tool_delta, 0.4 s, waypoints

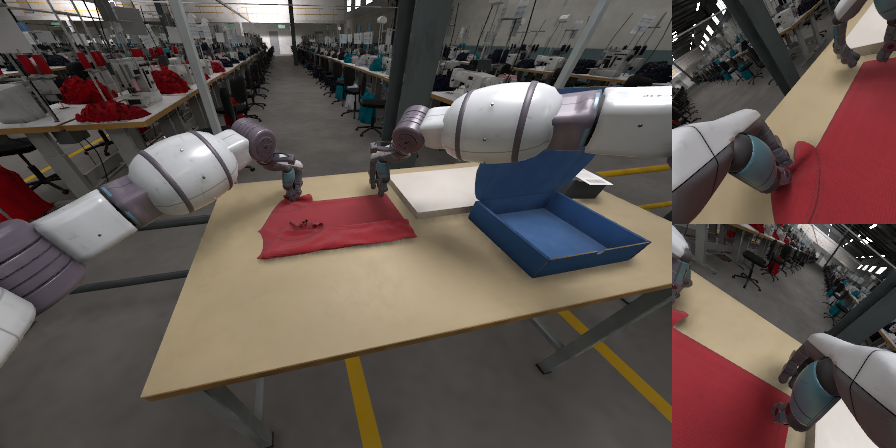R 146 391 676, 1 100 -1, -20 1 98, 34, tips 21 31 153, 30 85 154, 6 86 154. L -144 411 658, 1 100 -1, -33 -1 -94, 0, tips 19 -48 153, 30 -64 155, 5 -64 154. Base. Camera 432, 0 63 77, 100 0 0

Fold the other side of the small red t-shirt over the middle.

R500501513500500500497t500502501i500499500m500498500 L499500504500500500500t506469487i498523489m501511495 B500500500
